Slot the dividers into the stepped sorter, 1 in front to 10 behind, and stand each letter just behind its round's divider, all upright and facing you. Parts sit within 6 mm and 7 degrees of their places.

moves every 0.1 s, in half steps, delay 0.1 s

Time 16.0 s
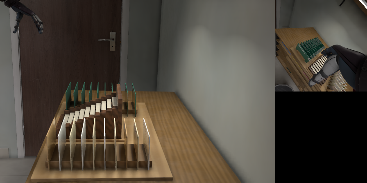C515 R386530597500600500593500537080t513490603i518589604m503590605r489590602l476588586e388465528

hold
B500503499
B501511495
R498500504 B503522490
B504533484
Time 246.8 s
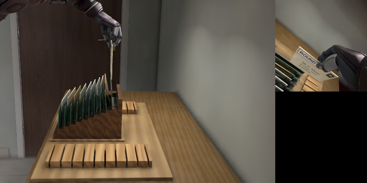C515 R475535544507600502599492508000t513534604i520545605m505546605r491535547l482535543e409495486

R477544397
R477548397
R478556401
R478564407
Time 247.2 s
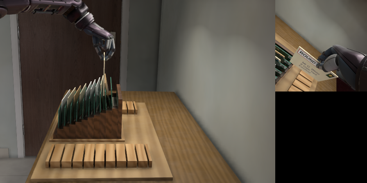C515 R471543522507600502599493508000t513534604i520545605m505546605r491535547l482535543e402501466

R481578423t502511496i498493497r500501500
R485592441e474548453
R491604468e491542474
R496610490
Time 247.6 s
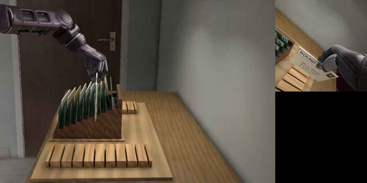C515 R467557507507600502599493508000t513534604i519545605m505546605r491535547l482535543e395512453

R498602502
R500588502
R498564502
R498540502
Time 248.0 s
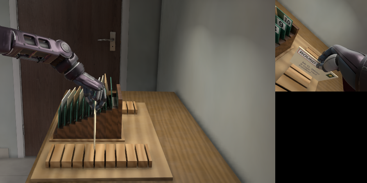C515 R467578504507600502599493508000t513534604i519545605m505546605r491536547l482535543e397520452

R498518502
hold
hold
hold
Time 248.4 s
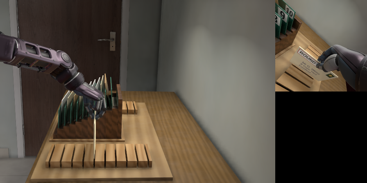C515 R467586504507600502599493508000t513534604i519545605m505546605r491536547l482535543e398523452

R498500500502500500500
R498506498504502500500
R498508496506502500500
R498508494506500500500
R496508494506500500500
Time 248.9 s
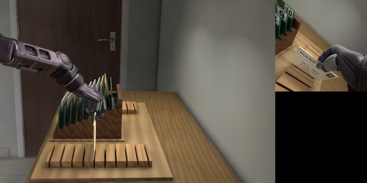C515 R467587503507600504599493507000t513534604i519545605m505546605r491536547l482535543e397524451

R496510498e494514492
R500510502e500514498
R504506504e504510502
R506504504e504506502
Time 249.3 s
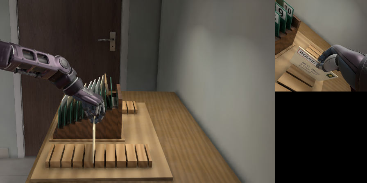C515 R467589502507600507599493507000t513534604i519545605m505546605r491536547l482535543e396526450

R502504502
R498508502t501511496
R496510504498500500500
R496510506496500500500
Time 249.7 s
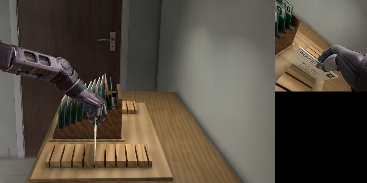C515 R467590503507600507599493507000t513534604i519545605m505546605r491536547l482535543e397528451

R496508508494500498500
R496508508494500498500
R496510508494500498500
R498510506
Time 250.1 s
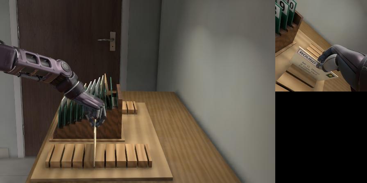C515 R467592503507600504599492507000t512534604i519545605m505546605r491536547l482535543e398528452

R498510502498500500500
R498510502
R498508502
R498504502
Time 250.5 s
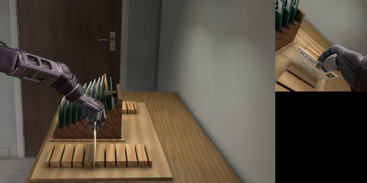C515 R467595504508600502599492508000t512534604i519545605m505546605r491536547l482535543e400529452

hold
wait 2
Rt500505498i500497499m500497499
Rt501500500i500499500m500499500
Rt500498500i500502500m500502500
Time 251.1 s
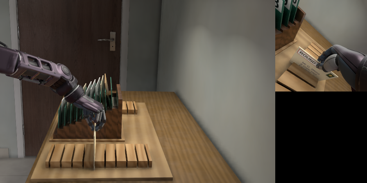C515 R467596504508600502599492508000t512534604i519545605m505546605r491536547l482535543e400530452

Rt500496500i500504500m500505500
Rt500496500i500505500m500505500
R498496500t500496500r500500501l500500501
R498480500i500503500r500500503
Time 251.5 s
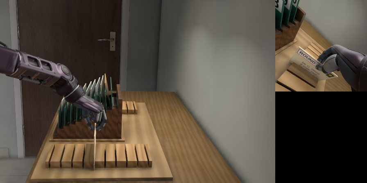C515 R467596504508600502599492508006t512530604i519548605m505550605r491536547l482535543e400530452

R498462504t500498500m500501500r500499503l500498504
R499440516r500498505l500499503
R499426530t500501500r500498506l501498505
R500420552t501506498i500498499m500498499r500499504
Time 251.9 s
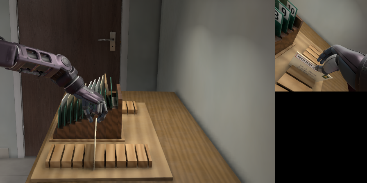C515 R467589505508600502599492508011t512527604i519551605m505551605r491535551l481533546e399527452

R499424572t500502500i501498500m500498500r500500503e528450541
R500430588t500504499i500499500m500498500r500500501l500500501
R500436594t501506498i500498499m500497499r500501498l500501499
R500442596t500498500i500501500m500501500r500500501l500500501
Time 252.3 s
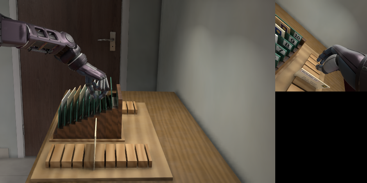C515 R467572520508600502599492508006t513531604i520550605m505550605r492534555l482532550e404517460

R500446598t500501500i500499500m500499500r500501500l501500500
R500452598t500504499i500498500m500498499r500500499l501500499
R500456600500500502500t501509497i499495499m500495498
R501460604498498504500t500496502i500501501m500501501r500500501l500500501
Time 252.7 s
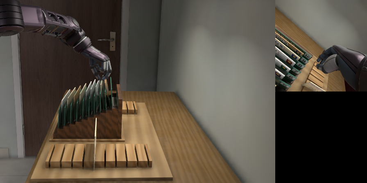C515 R467561540507600502599493507001t513535603i520548604m505548604r492534554l482533549e412510474

R501470608498498506500t499493502
R501490608498498508500e525488601
R501510604498496508500e520498599
R500530582498498506500
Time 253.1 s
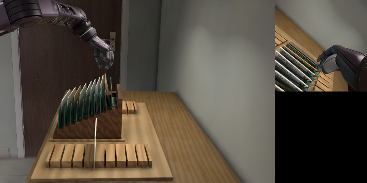C515 R468557562502600500600498509006t512530604i520549605m505549605r492534556l482533550e417506494

R499544558
R499540530
R498530510
R498514500
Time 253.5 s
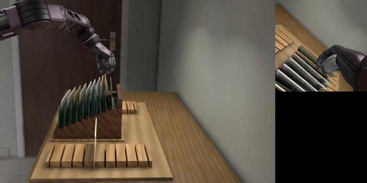C515 R468565573500600499600500509007t512529604i520550606m505549605r492534556l482533550e420509507

hold
hold
hold
R498508502
R500516500
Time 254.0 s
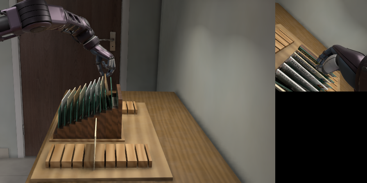C515 R468566572500600500600500509007t512529604i520550606m505549605r492534556l482533550e421510507

R500518500
R498512502
R498506502
R500502502
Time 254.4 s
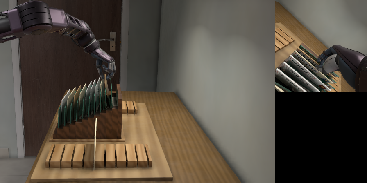C515 R468569572500600500600500509007t512529604i520550606m505549605r492534556l482533550e421512507

R508502502
R516504503
R520504503t500499501
R520506503
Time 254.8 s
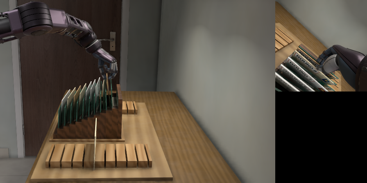C515 R471569572500600500600500509006t512530604i520550606m505549605r492534556l482533550e422512508

R514508503
R508510504t501497501
Rt501505500i500494500m500495500
R504512502
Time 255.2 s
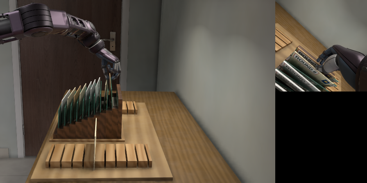C515 R473569573500600500600500509008t512528605i520550606m505549605r492534556l482533550e422514509

Rt501507500i500493500m500495500
R502514502t501505499i500498499m500499499
Rt501507497i499496498m500497498r500500499l500500499
R496500502t501512495i498494497m500495497r500500497l500500498
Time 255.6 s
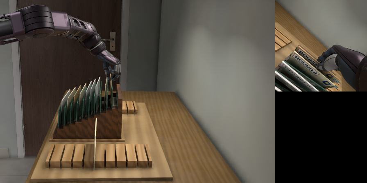C515 R474571573500600500600500509000t512532605i520544606m505545605r492534556l482533550e422514509

Rt501514494i498493497m500494497l501500498
Rt501513495l501500498
Rr500500498l501501498
Rr500500498
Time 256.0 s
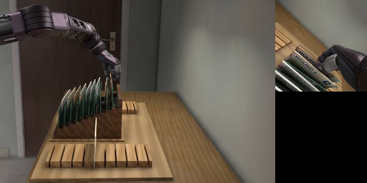C515 R474571573500600500600500509000t512533604i520544605m506545605r492534553l483533548e422515509

R496494502500498496500r500500498l500500498
R492490502498498492500
R492486500498498490500r500500498l500500498
R494482502
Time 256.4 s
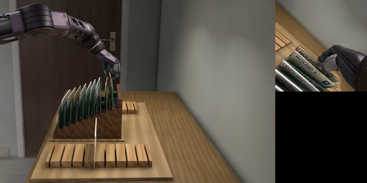C515 R474570573502600499599498510000t512533604i520544605m506545605r492534551l482533546e422514509

R498468502
R498452502r500501498l500501498
R498436502
R498424500
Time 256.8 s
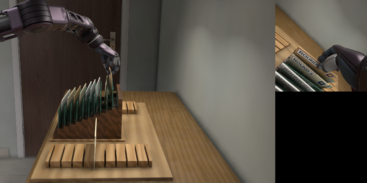C515 R473563573505600499599495511000t512533604i520544605m506545605r492535549l482534544e421510509

R498422502
R498428502m499494497r500501499l500501500
R496444502
R496462502
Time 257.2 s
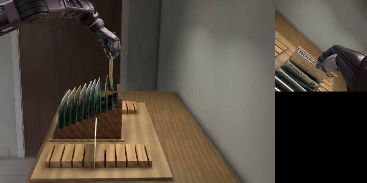C515 R473548573505600499599495511000t512533604i520544605m506545605r492535547l482535543e418504509

R498478502
hold
hold
hold
R498488498e494488500
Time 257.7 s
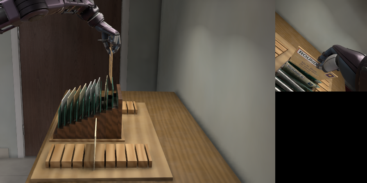C515 R473544573505600499599495511000t512533604i520544605m506545605r492536547l482535543e417502509

R500476492500502500500e490480498
R507460474502504500500e485472487
R514454449502506500500e485472471
R520464421e480472451
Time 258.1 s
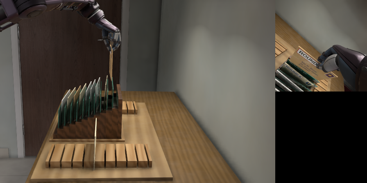C515 R474540570505600499599495510000t512533604i520544605m506545605r492536547l482535543e416498508

R526482401500504500500e483486433
R529500391e491506424
R531514390e494520422
R531528394e493526426
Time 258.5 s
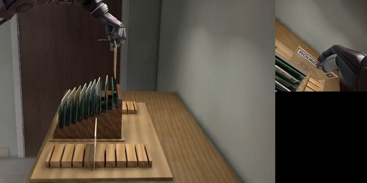C515 R479535554505600500600495507000t512533604i520544605m506545605r492536547l482535543e413496496

R529534397e495536428
R527538399
R525544399
R524552405
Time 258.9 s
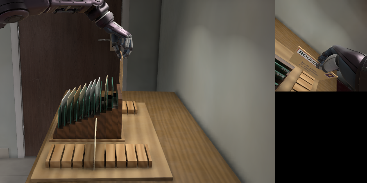C515 R486541532504600500600496507000t512533604i520544605m506545605r492536547l482535543e412503481

R522560409
R519574425
R513588443
R507602472
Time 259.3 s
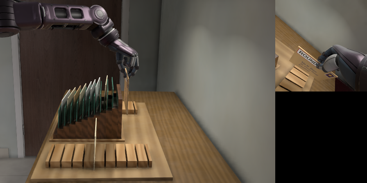C515 R492555510504600500600496507000t512533604i520544605m506545605r492536547l482535543e410512471

R502608492
R498602500
R496584502e508532502
R496558502
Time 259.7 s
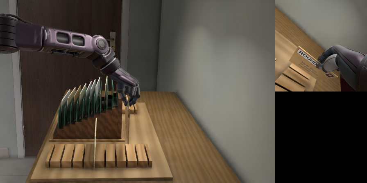C515 R493577506504600499600496507000t512533604i520544605m506545605r492536547l482535543e412522468

R496538502
R498518502
hold
R498498502
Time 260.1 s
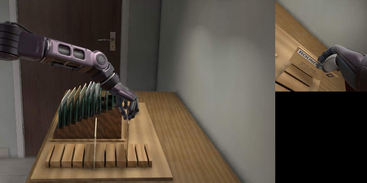C515 R493586506504600499600496507000t512533604i520544605m506545605r492536547l482535543e413525469

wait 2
R498500500502500500500
R496504498504500500500
R496508496506500500500
R496510494508500500500
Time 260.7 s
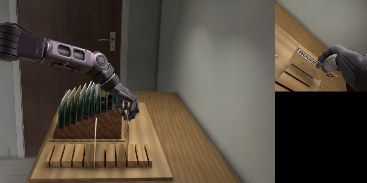C515 R493587506505600501600495507000t512533604i520544605m506545605r492536547l482535543e412526468

R496510494508500500500
R498508498
R498508502
R502506502
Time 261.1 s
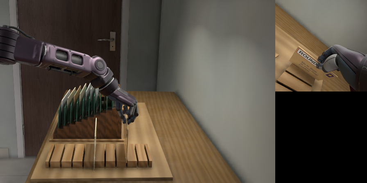C515 R492589505505600506600495506000t512533604i520544605m506545605r492536547l482535543e412528467

R504502502
R504504502
R498508502
R496510504498498500500
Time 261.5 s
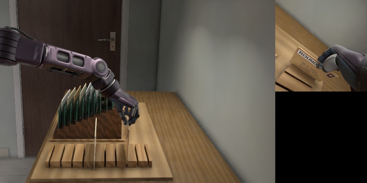C515 R493590505505600505600495506000t512533604i520544605m506544605r492536547l482535543e412528467

R494508506496498500500
R494508508496500500500
R496508508494500498500
R498508506494500498500
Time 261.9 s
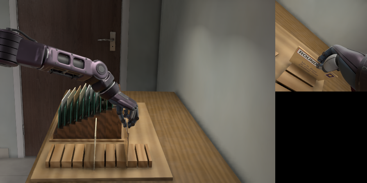C515 R493593505504600504600495507000t512533604i520544605m506544605r492536547l482535543e413529468

R498510506
R496510504498500500500t502512496i499494498
R496510502
R496510502
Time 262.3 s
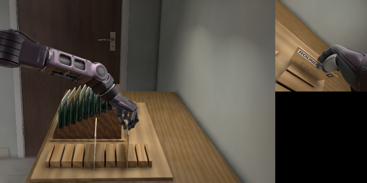C515 R493595506505600501600495507000t512533604i520544605m506544605r492536547l482535543e414530469

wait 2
Rt502511496i499495498
R498498500t501505499i499498499m499497499
Rt500499500i500501500m500501500
Rt500497500i500503500m500503500
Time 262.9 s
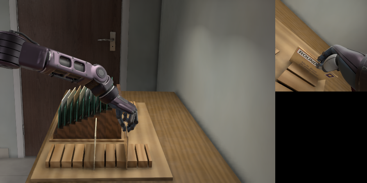C515 R492596506505600501600495508000t513532605i520544605m505545605r492536547l482535543e414531469

Rt500496500i500505500m501505500
R498496502t500494500i500507500m500506500r500499502l500500501
R498482502t500496500r500499503l500498504
R498462504t500498500l500499503
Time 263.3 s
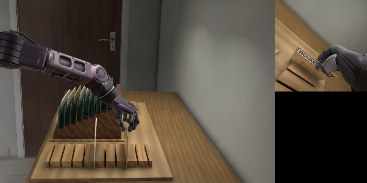C515 R492596506505600501600495508010t513528605i520550605m506550605r492535548l482535544e414531469

R495438514r500499505l501498505
R489422531t500502499i499499499r500499506l501499504
R480418553t500507498i499496499m500498499r500499504
R473426573t500502500i500498500m500498500r500500502e503452522
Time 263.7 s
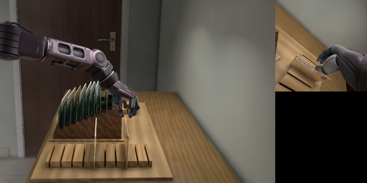C515 R491583510505600501600495507011t513528604i520551605m505552605r492534554l482533549e413525469

R470434585t500503499i500499500m500499500e508450534
R468440592t501506498i500498499m500497499r500500498l500500498
R468444592t500498500i500501500m500501500r500500501l500500501
R466448594t500501500i500499500m500499500r499500500l500501500
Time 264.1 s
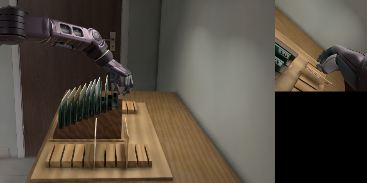C515 R485570527505600501600495507003t513533603i520549604m505549604r492534554l482533549e414515475

R464454596t500504499i499497499m500498499r500500499l500501499
R464456600t501509497i499495498m499495498r500500497
R463464602i499496499l501500498
R463474602i500498500r500500498l501500498
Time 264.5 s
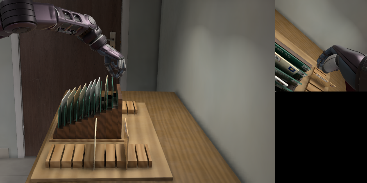C515 R479561544505600501600495507000t513536602i519546604m505547603r492534553l482534548e416509486

R463492602500500502500t499491503i501503501m501504502r500500502l500500501
R464510598500502506500t499491503i501503501r500500502
R472532581498502508500
R479544557498502506500m500501501r500500502l500500501
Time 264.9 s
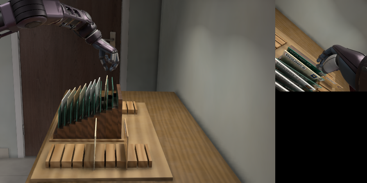C515 R471560567502600500600498507005t512531604i520548605m506549605r492534554l482534549e419506501

R487542531e507514532
R494530510
R498514502
Rl500499501
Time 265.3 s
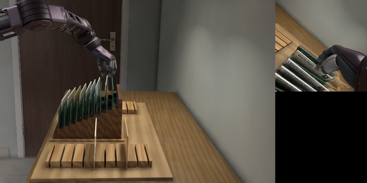C515 R469568573500600500600500506007t512529604i520549605m505550605r492534555l482534549e420509509

hold
hold
R498504500
R498510500
R498518500
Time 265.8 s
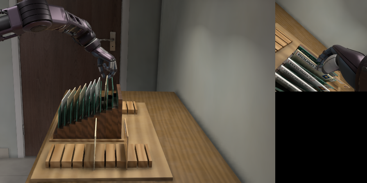C515 R469569572500600500600500506008t512529604i520549605m505549605r492534556l482533550e421510509

R498522502
R496518502
R494510502t500504500i500496500m500495500
R494506500
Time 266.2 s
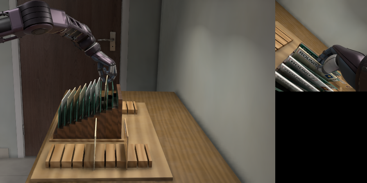C515 R469572572500600500600500506007t512529604i520549605m505549605r492534556l482533550e421512509

R496504500t500504500i500496500m500495500
Rt500504500i500496500m500495500
Rt500502499i499500500m500499499
Rt501507498i499498499m500497498r500500499l500500499
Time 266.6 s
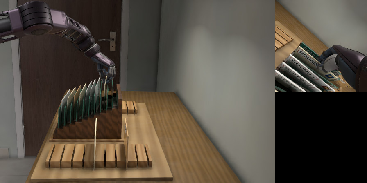C515 R469573572500600500600500506000t512532605i520545605m506544606r492534556l482533550e422512509

Rt501512495i499496498m499495497r500500497l501500498
Rt501512495i499495498m499494497
Rt501512496i499494498m499493497l501501498
R494494502498496496500r500500498l501500498
R492488502498490490500r500500498
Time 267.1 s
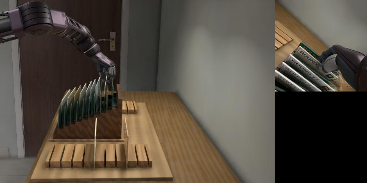C515 R469573572500600500600500506000t512533604i520545605m505545605r492534553l483533548e422512509

R492482500r500500498l500500498
R496476500
R498462502r500500498l500500498
R500444502
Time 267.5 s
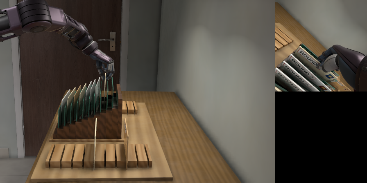C515 R468570572505600499599495511000t512533604i520544605m505544605r492533551l483533546e421510508

R498428502r500500498l500501498
R498422502
R498426502
R500434502r499501499l500501499
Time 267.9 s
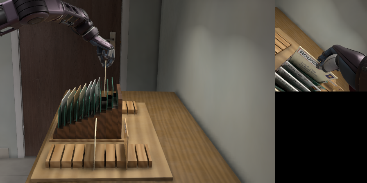C515 R469557572505600499599496510000t512533604i520544605m505544605r492533549l482534544e418504507

R498452502
R498470502
R498486502
Rr500501499
